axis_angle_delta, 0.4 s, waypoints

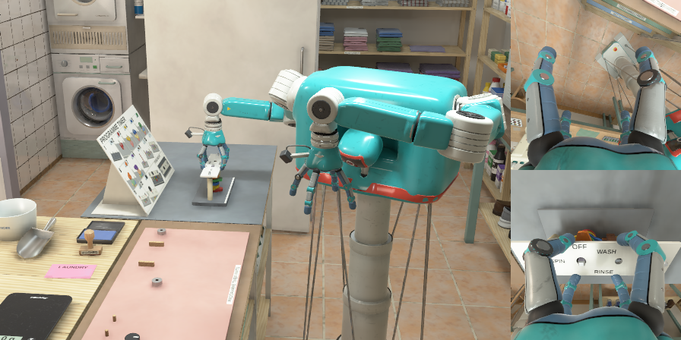R -127 -639 114, 0 0 -100, -94 34 0, 78, tips 0 -46 123, 46 0 123, 0 45 123, -45 0 123. L 418 24 329, 0 0 -100, 0 -100 0, 126, tips 0 73 123, 73 0 123, 0 -73 123, -73 0 123. Base. Camera 1643 571 902, -81 -47 -35, -51 86 0

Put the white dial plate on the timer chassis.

right position: 0.0 0.0 -0.8; rotation: -0.17 0.44 -0.88 0.1; gripper: 4.9; thumb: 0.0 0.6 -0.1; index: -1.0 0.0 -0.1; middle: 0.0 -1.0 -0.1; ring: 1.0 0.0 -0.1
left position: 0.0 0.0 0.0; rotation: 0.04 1.00 -0.04 0.1
base: 0.0 0.0 0.0
